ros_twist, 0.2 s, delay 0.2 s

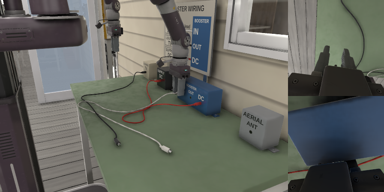R 526 -52 808, -2 -1 -100, 0 -100 1, 30. L 367 368 951, 0 0 -100, -1 -100 0, 30. Base. Camera 25 -872 1145, 35 87 -35, 92 -39 -2

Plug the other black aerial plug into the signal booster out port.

right_twist: {linear: {x: -0.029, y: -0.006, z: 0.035}, angular: {x: 0.00, y: 0.00, z: 0.00}}
right_gripper: {position: 0.030}
left_twist: {linear: {x: 0.000, y: 0.000, z: 0.000}, angular: {x: 0.00, y: 0.00, z: 0.00}}
left_gripper: {position: 0.030}
cmd_vel: {linear: {x: 0.000, y: 0.000}, angular: {z: 0.00}}
